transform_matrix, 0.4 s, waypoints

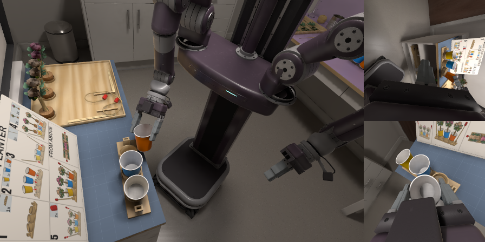R 405 -93 145, 69 26 -68, 21 -96 -16, 72. L 246 327 180, 64 -31 -70, 45 -59 67, 0. Base. Camera 729 242 762, -58 -34 -75, -64 76 15
right matrix: 0.692 0.214 0.690 0.405 0.037 -0.964 0.262 -0.093 0.721 -0.155 -0.675 0.145; gripper: 0.072
left matrix: 0.624 0.451 0.638 0.246 0.745 -0.589 -0.312 0.327 0.235 0.671 -0.703 0.180; gripper: 0.000
base: 0.000 0.000 0.000

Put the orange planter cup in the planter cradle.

right matrix: 0.692 0.210 0.691 0.444 0.034 -0.965 0.259 -0.135 0.721 -0.156 -0.675 0.137
left matrix: 0.624 0.451 0.638 0.246 0.745 -0.590 -0.311 0.327 0.236 0.670 -0.704 0.180
